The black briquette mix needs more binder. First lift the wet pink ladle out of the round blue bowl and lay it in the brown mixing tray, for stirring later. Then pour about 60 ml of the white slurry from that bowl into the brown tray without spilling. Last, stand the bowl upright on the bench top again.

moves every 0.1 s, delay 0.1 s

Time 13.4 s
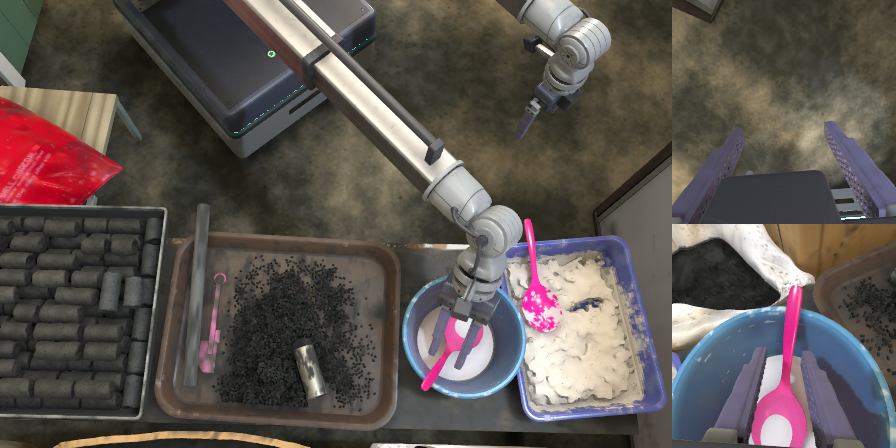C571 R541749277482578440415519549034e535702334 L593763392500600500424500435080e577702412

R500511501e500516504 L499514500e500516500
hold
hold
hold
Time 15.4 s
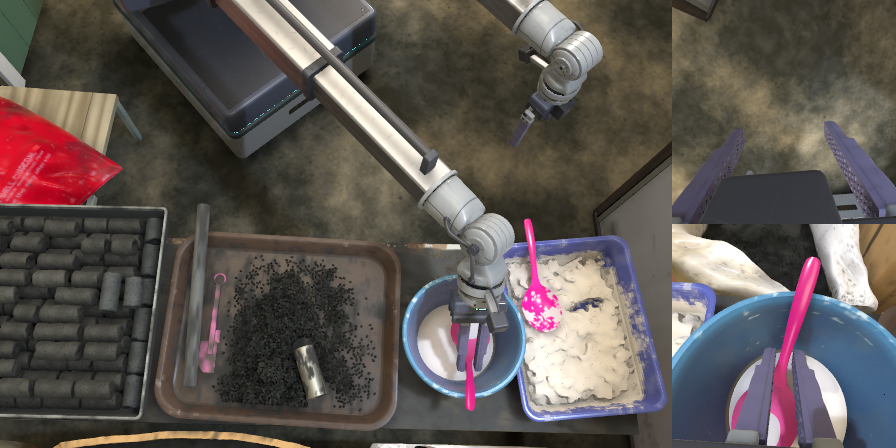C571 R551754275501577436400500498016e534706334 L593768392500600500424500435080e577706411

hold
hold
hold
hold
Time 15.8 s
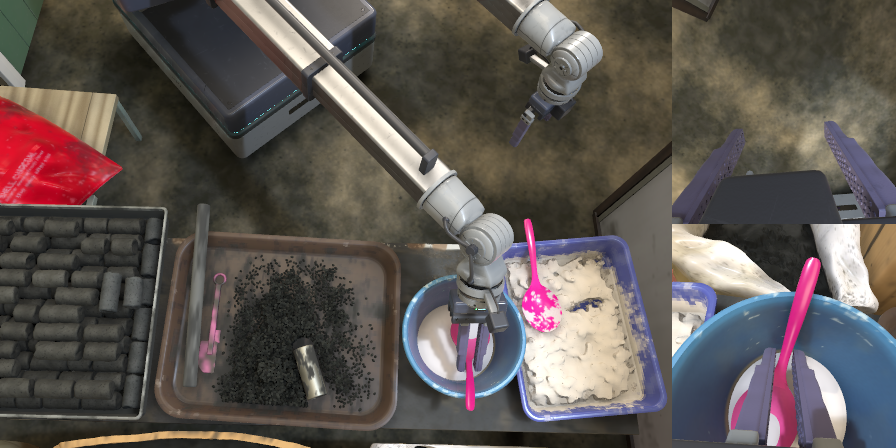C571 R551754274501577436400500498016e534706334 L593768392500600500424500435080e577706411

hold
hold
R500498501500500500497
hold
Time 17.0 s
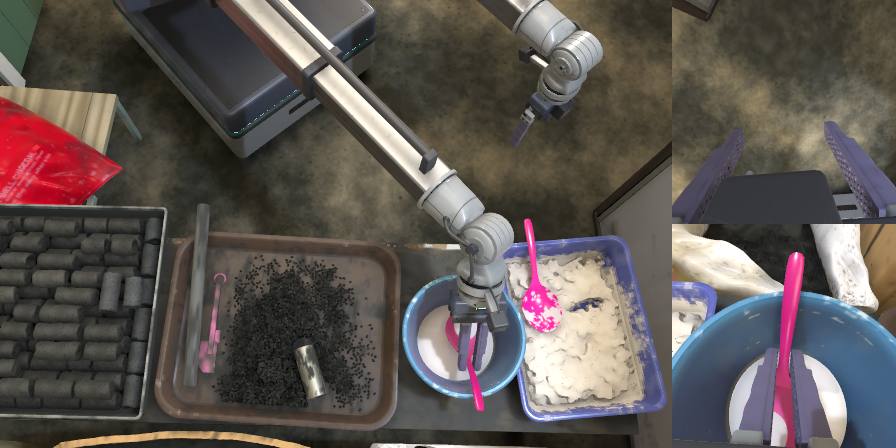C571 R551754275501577436400500498012e534706334 L593768392500600500424500435080e577706411

R500498500
hold
hold
hold
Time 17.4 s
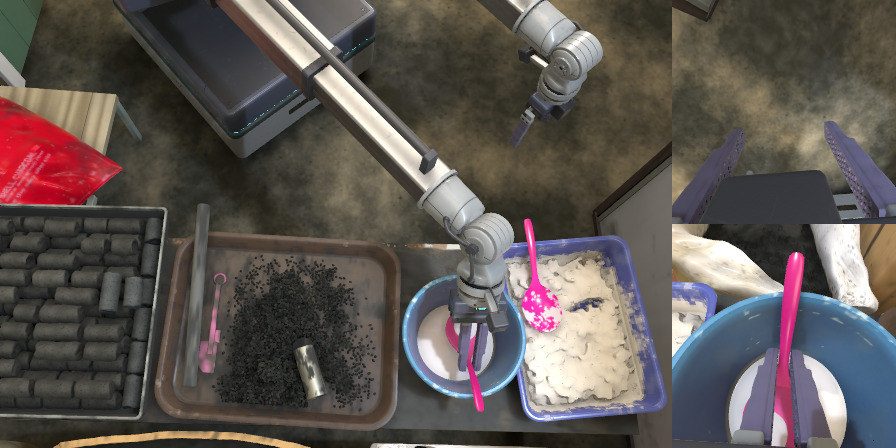C571 R551754275501576436400500498012e534706334 L593768392500600500424500435080e577706411

hold
hold
hold
hold
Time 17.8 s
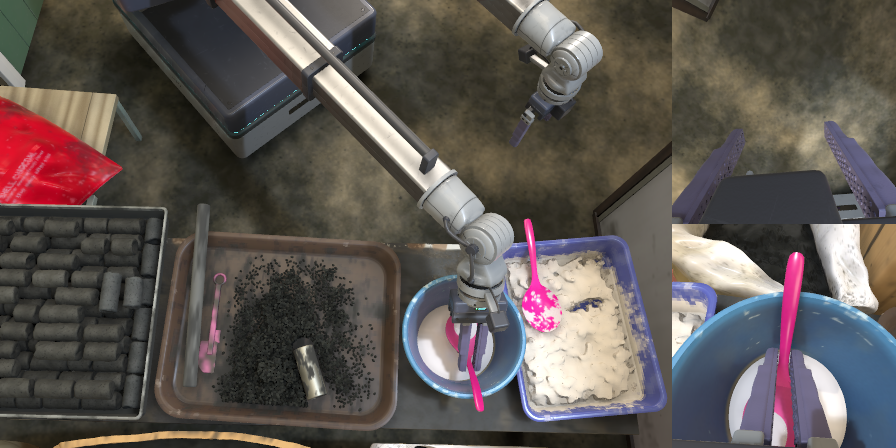C571 R551754275501576436400500498012e534706334 L593768392500600500424500435080e577706411

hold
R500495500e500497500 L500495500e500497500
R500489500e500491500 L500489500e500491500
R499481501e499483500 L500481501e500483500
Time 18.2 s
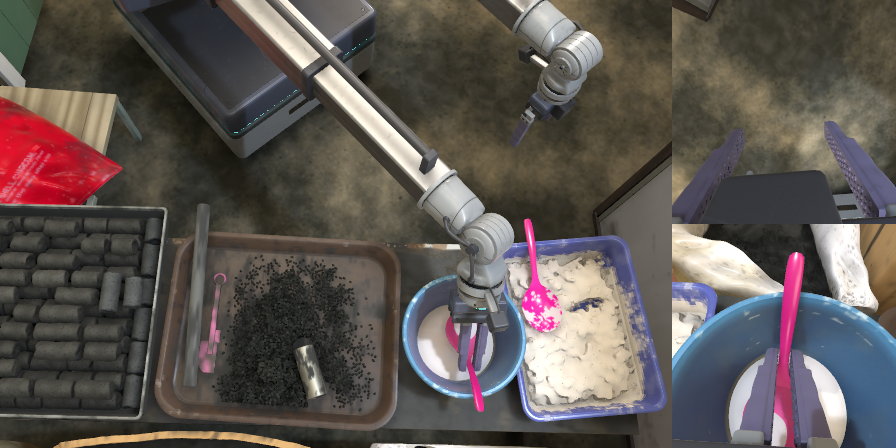C571 R551753274501576436400500498012e534705334 L593768392500600500424500435080e577705411

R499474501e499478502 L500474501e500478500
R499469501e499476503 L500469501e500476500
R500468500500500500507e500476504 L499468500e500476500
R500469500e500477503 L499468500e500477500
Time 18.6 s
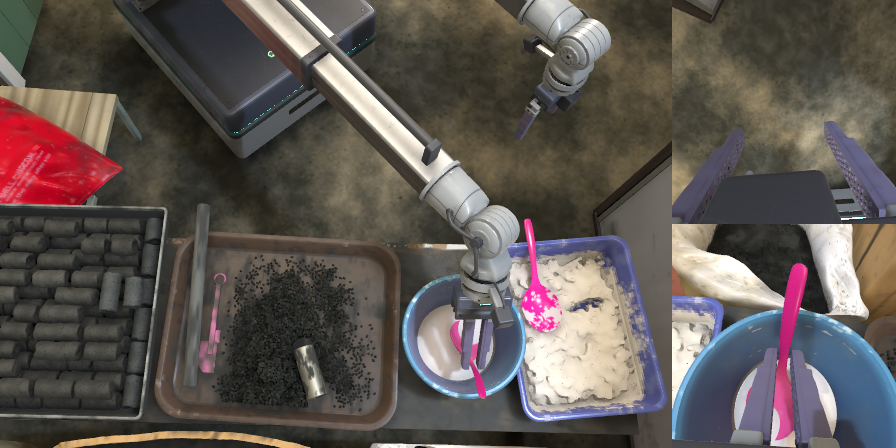C571 R551745275501576435400500498013e534697334 L593760392500600500424500435080e577697411

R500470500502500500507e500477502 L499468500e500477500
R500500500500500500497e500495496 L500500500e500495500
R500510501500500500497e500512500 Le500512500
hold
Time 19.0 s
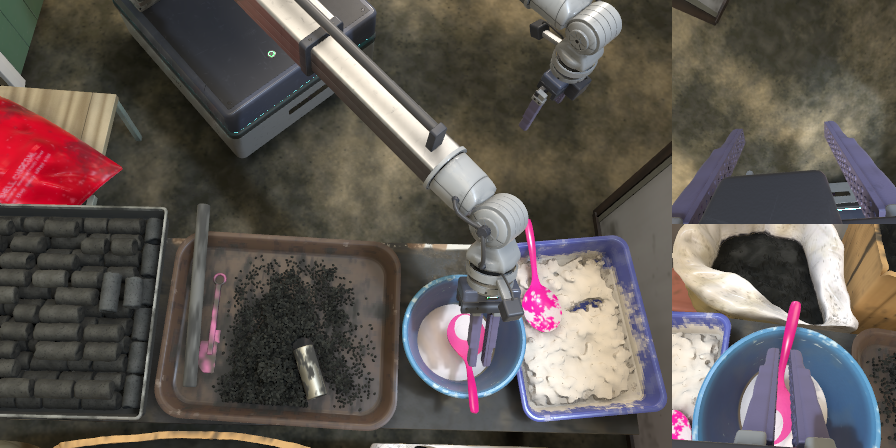C571 R551738274501576435400500498002e534692334 L593753392500600500424500435080e577692411

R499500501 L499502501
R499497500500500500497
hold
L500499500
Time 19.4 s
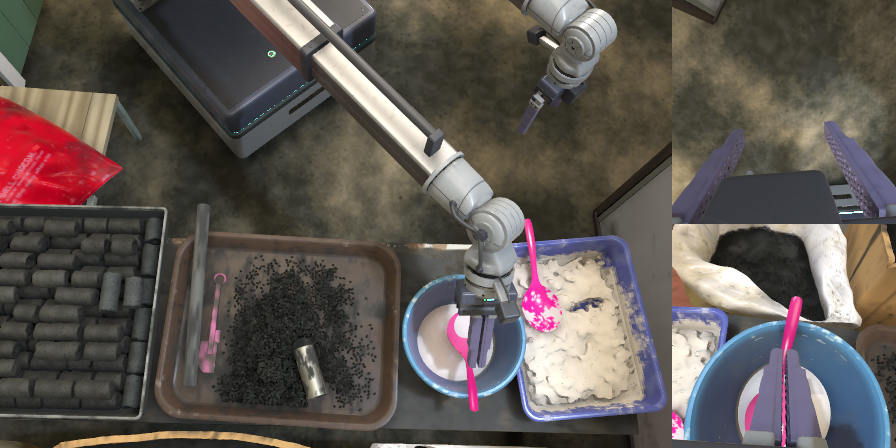C571 R551740274501575434400500498002e534692334 L593755392500600500424500435080e577692411

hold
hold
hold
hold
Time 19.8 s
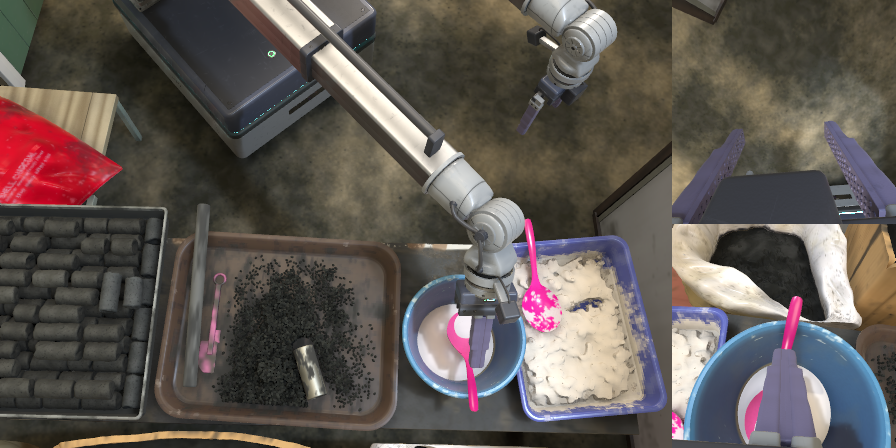C571 R551740274501575434400500498000e534693334 L593755392500600500424500435080e577693411

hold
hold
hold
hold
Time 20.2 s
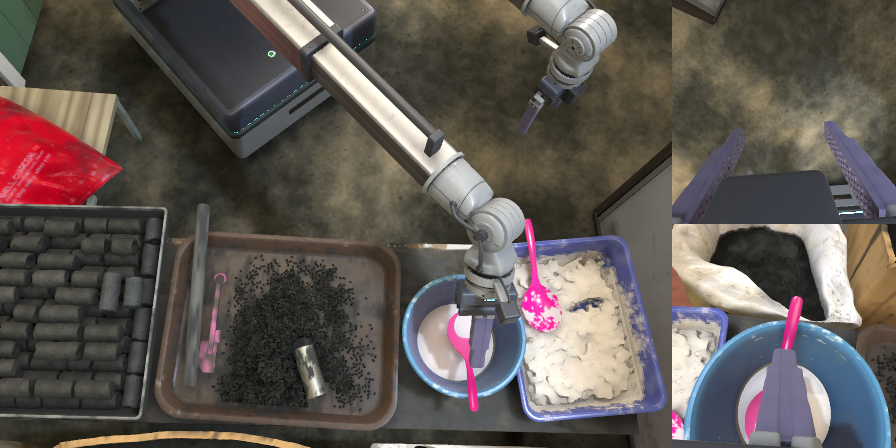C571 R551740274501575434400500498000e534693335 L593755392500600500424500435080e577693411

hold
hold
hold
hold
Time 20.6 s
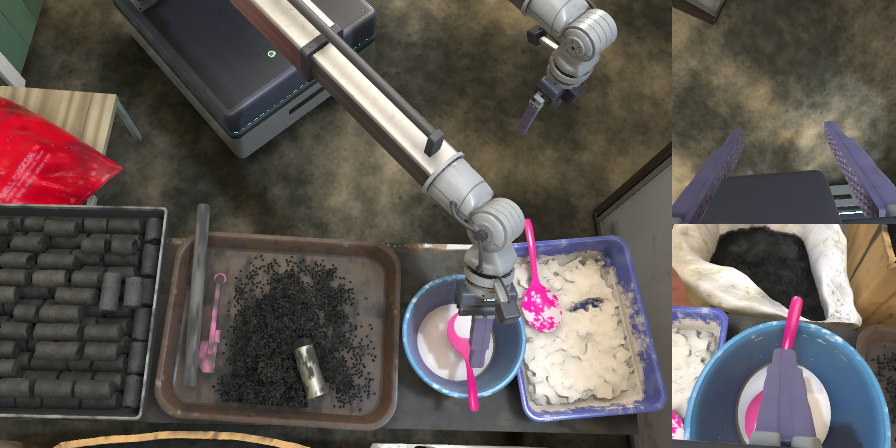C571 R551740274501575434400500498000e534693334 L593755392500600500424500435080e577693411

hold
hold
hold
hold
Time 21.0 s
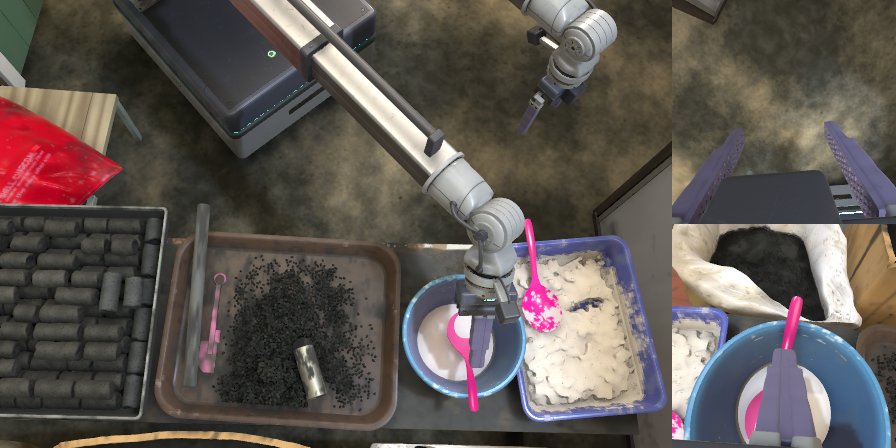C571 R551740274501575434400500498000e534693334 L593755392500600500424500435080e577693411

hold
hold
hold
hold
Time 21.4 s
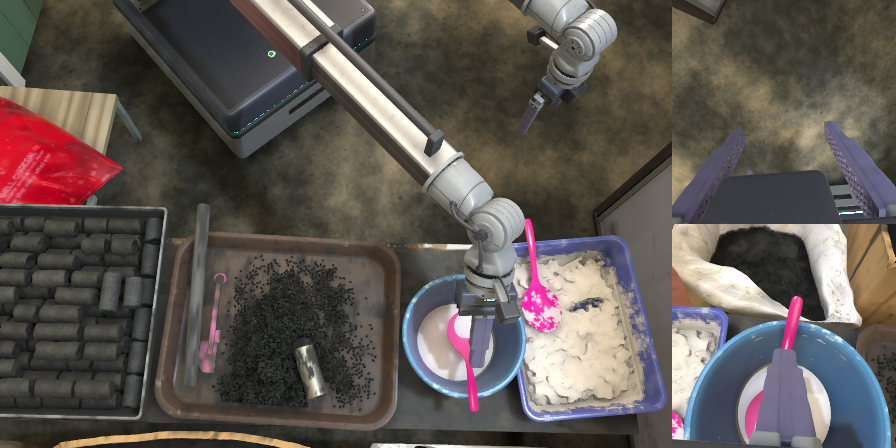C571 R551740274501575434400500498000e534693334 L593755392500600500424500435080e577693411

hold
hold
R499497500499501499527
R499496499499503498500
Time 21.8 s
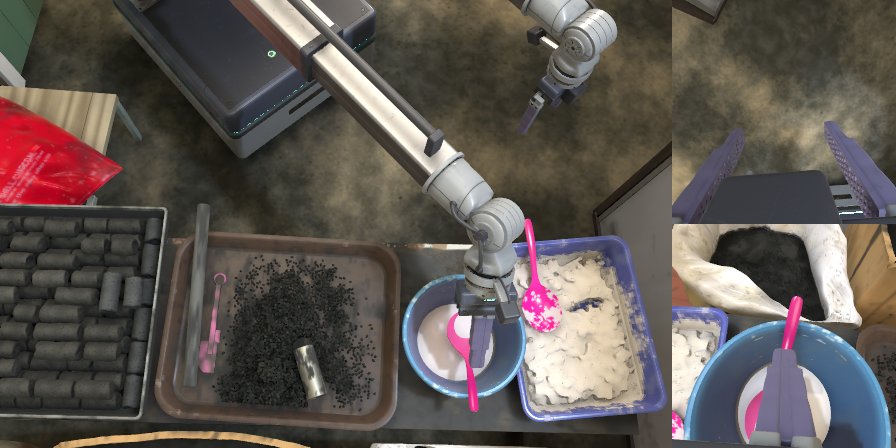C571 R551740274501575434400500498000e534693335 L593755392500600500424500435080e577693411

R499495498498505497500
R500495497498506496500
R500495498498505496500
R499496499499504497500
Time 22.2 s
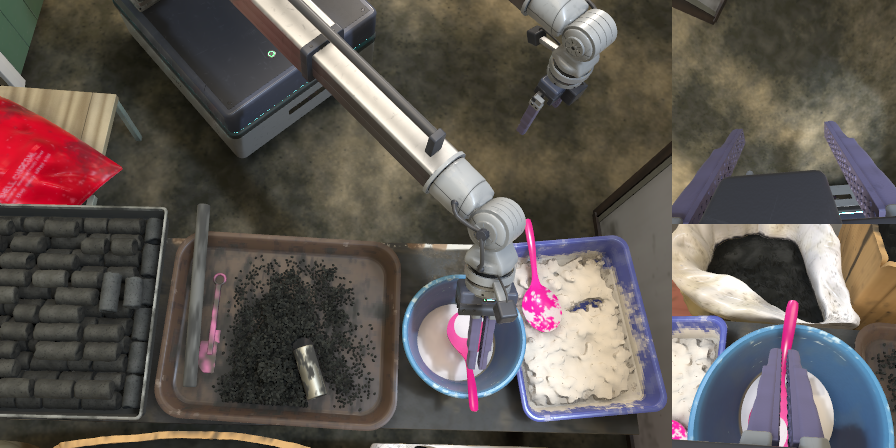C571 R551739273500574432400504505014e535693335 L593755392500600500424500435080e577693411

hold
hold
hold
R500500500 L500501501
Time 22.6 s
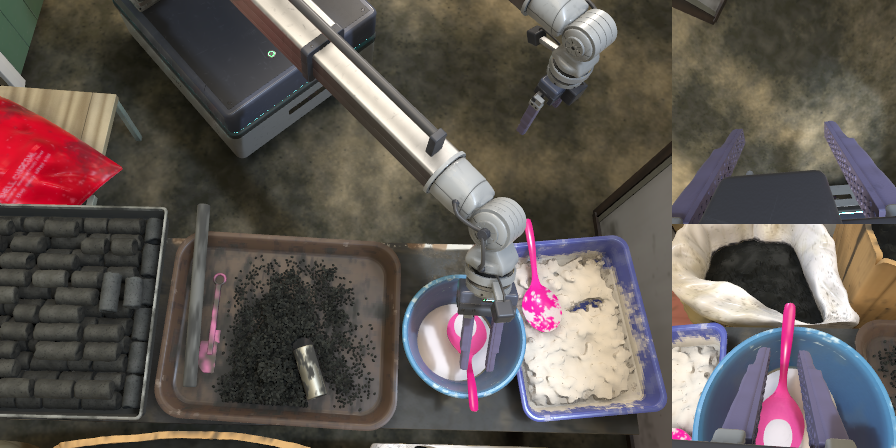C571 R551739273499573432400506508027e535693335 L593755392500600500424500435080e577693411

R500506500e500509500 L500507501e500509500
R500515500e500516499 L500516500e500516500
R499523500e500522499 L499524500e500522500
R499526500e500524498 L499527500e500524500
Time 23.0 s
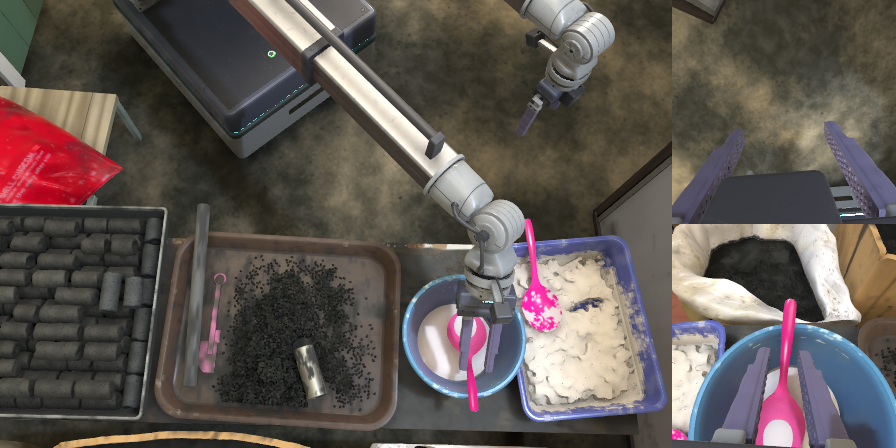C571 R551743273499573432400506508027e535698334 L593760392500600500424500435080e577698411

R499525501e500524499 L500526501e500524500
R500521501e500524502 L500523500e500524500
R500513500e500517502 L500515500e500517500
R500503500499500500500
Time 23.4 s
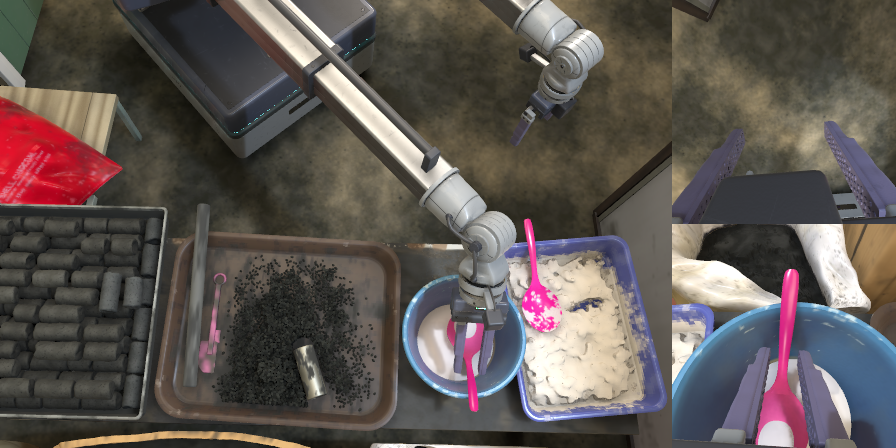C571 R551753273499573432400506508027e535708335 L593770392500600500424500435080e577708411

hold
hold
hold
R498499500500500500494
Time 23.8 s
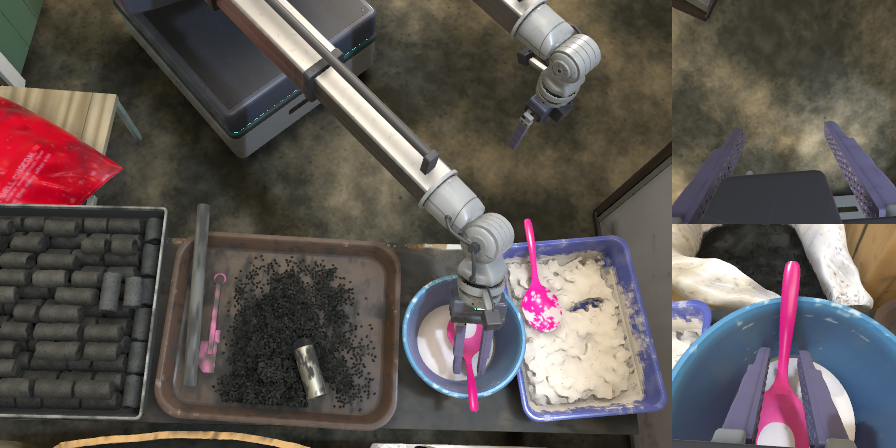C571 R551753273499573432400506508027e535707335 L593770392500600500424500435080e577707411

R496499500
R494500499501501501500
R493500498
R492500498501500501500
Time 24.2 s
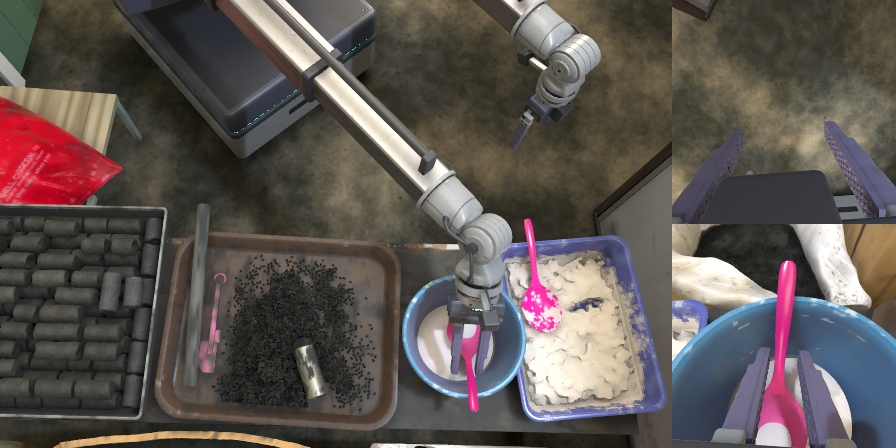C571 R550754273498574432400505508027e534707334 L593770392500600500424500435080e577707411

R492500498501500501500
R494500499501500501500
R496500499
hold
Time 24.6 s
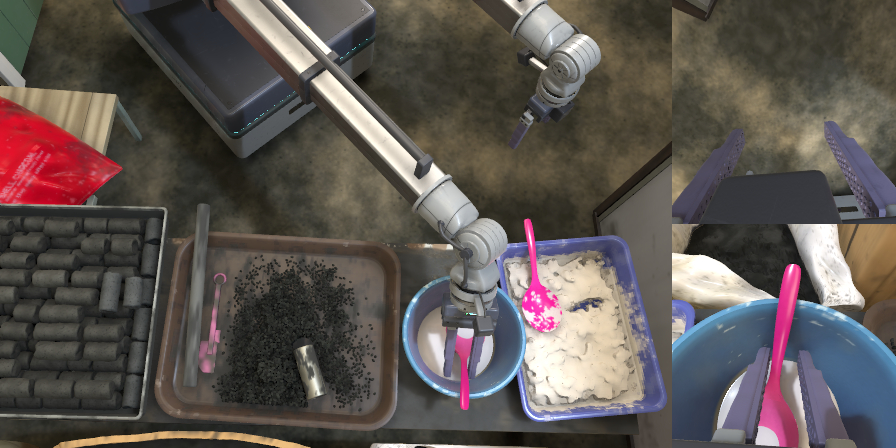C571 R547754272497575433400504508027e532707333 L593770392500600500424500435080e577707411

R499499500500500500496
hold
R500498501500500500494
hold
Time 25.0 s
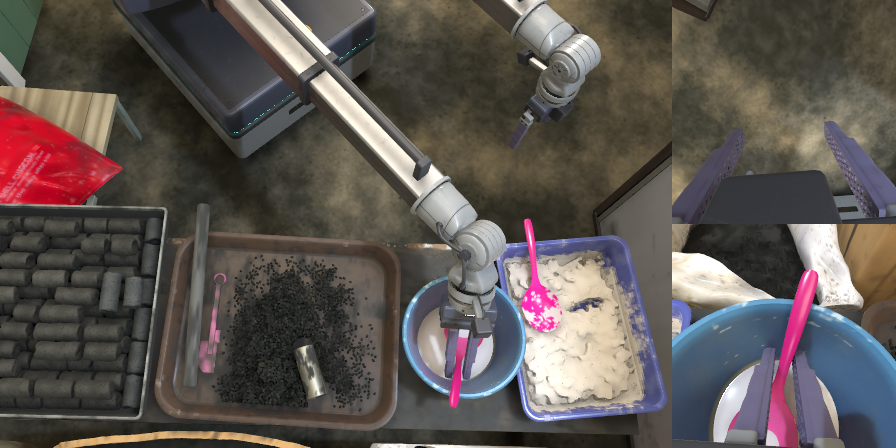C571 R547755272497575434400504508017e532707332 L593770392500600500424500435080e577707411

R500498501500500500496
hold
R499498500500500500497
R499498500500500500497
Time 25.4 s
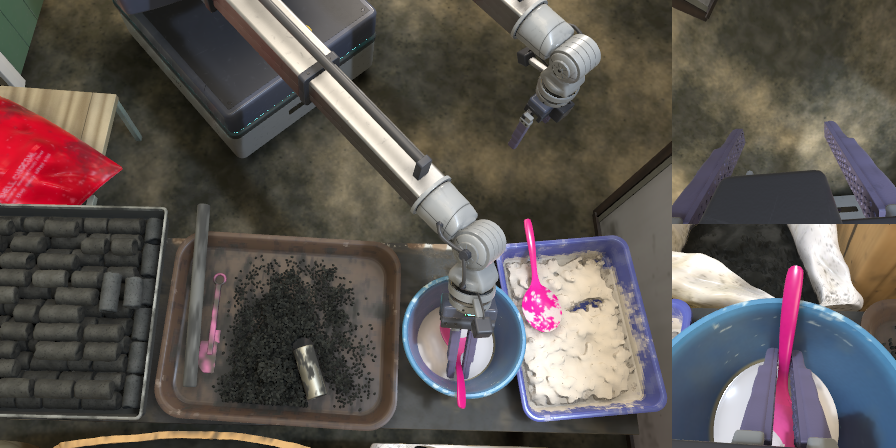C571 R547755272497575434400503508011e532707332 L593770392500600500424500435080e577707411

R500498500500500500497
R500498501500500500504
hold
hold
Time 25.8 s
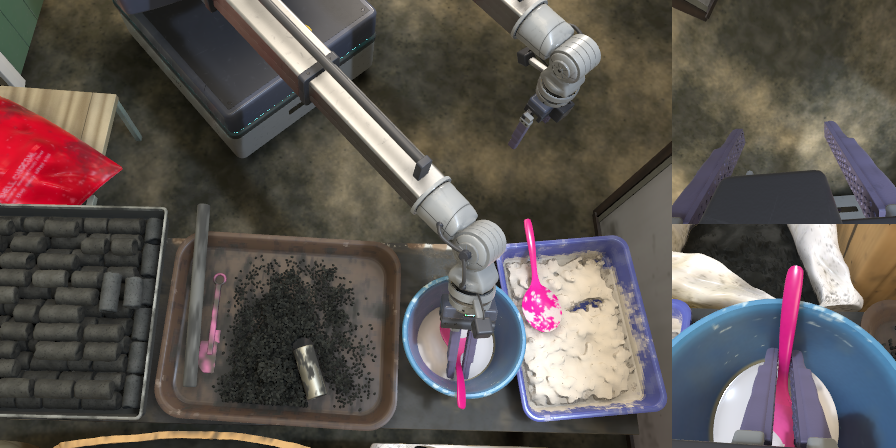C571 R547755272497575434400503508011e532707332 L593770392500600500424500435080e577707411

hold
hold
hold
R500496500 L500497501
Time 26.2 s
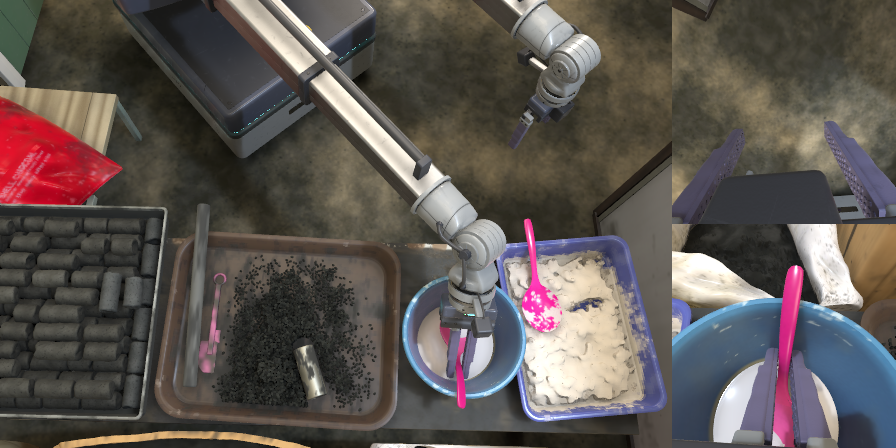C571 R547755272497575434400503508011e532707332 L593770392500600500424500435080e577707411

R500491500e501493500 L500492501e500493500
R500484500e501486500 L499484501e500486500
R499476501e501480501 L499477500e500480500
R499471501e500477503 L499471500e500477500
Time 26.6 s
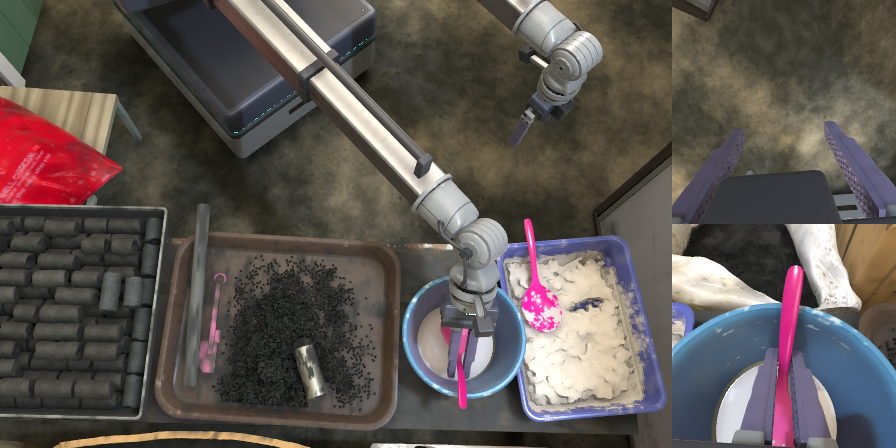C571 R547751272497575434400503508011e532702332 L593767392500600500424500435080e577702412

R499467501e500476504 L500468500e500476500
R500469500e501477503 L500468500e500477500
R500470500e501477501 L500469500e500477500
R500471500e501477500 L500469501e500477500
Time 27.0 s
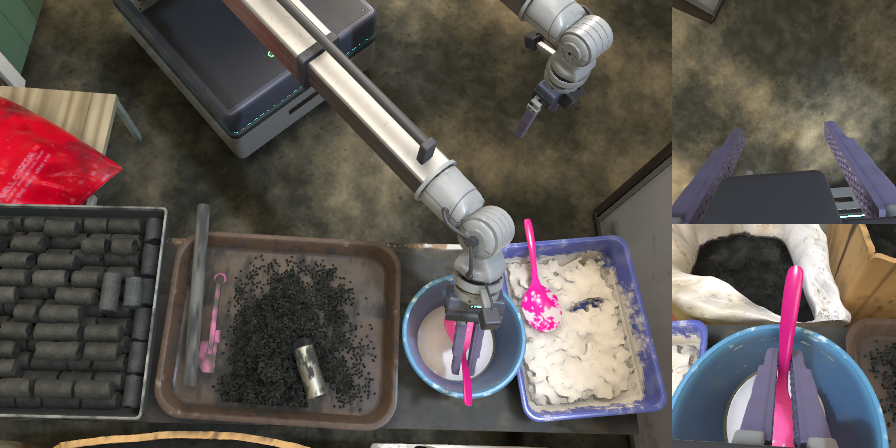C571 R546741272497574432400503508011e532695333 L593758392500600500424500435080e577695411

R499470501e500476501 L500468501e500476500
R499471501e501477501 L500468501e500477500
R500471500e501477500 L499468500e500477500
R500474500e501477498 L499471500e500477500
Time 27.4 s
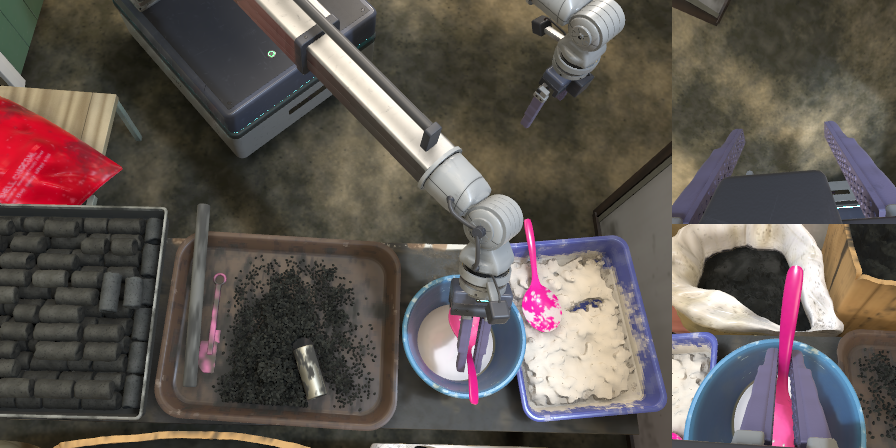C571 R546730272497573432400503508011e532682333 L593746392500600500424500435080e577682411

R500480500e501478496 L499477500e500478500
R499488500e500488497 L500486501e500488500
hold
hold
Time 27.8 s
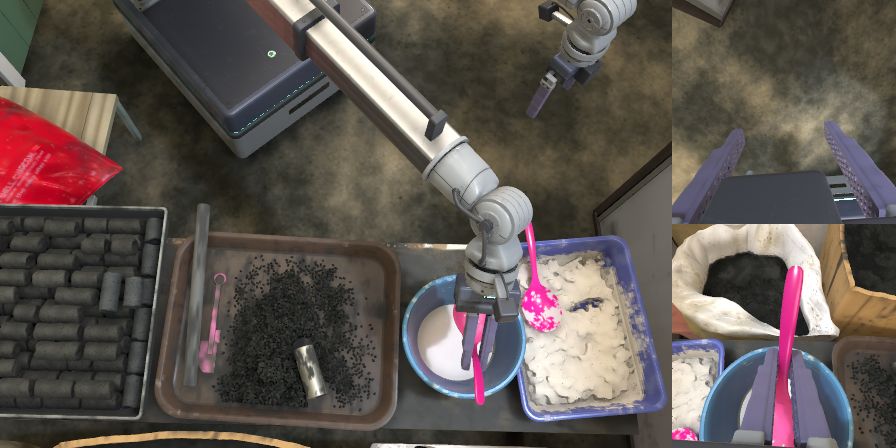C571 R547724272497575434400503508011e532677332 L593739392500600500424500435080e577677412

R500499501
hold
hold
hold
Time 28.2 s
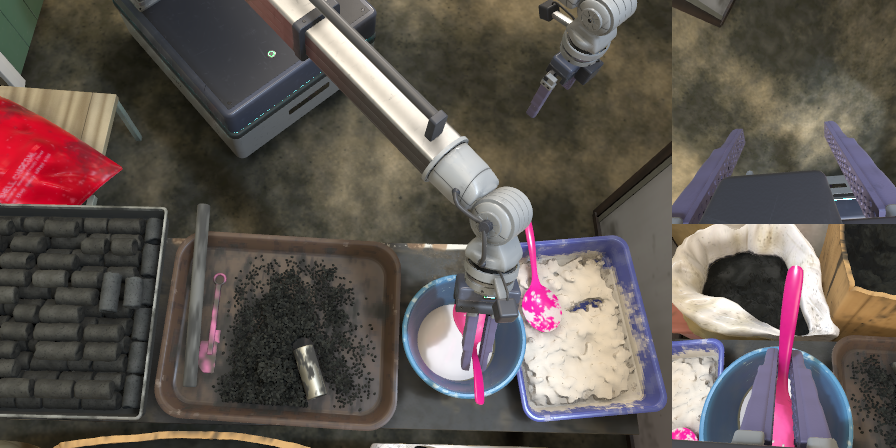C571 R547724272497575434400503508011e532677332 L593740392500600500424500435080e577677412

hold
R491499500
R482501501502500500500
R469505503505500499500
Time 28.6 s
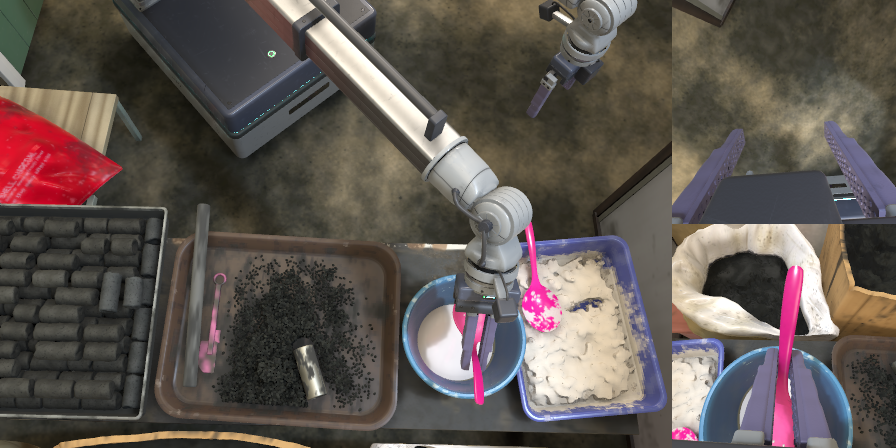C571 R546724272497575434400503508011e531677332 L593740392500600500424500435080e577677412

R461510507508499499500
R454513511512499499500
R454516516514498499500
R455517521516498498500
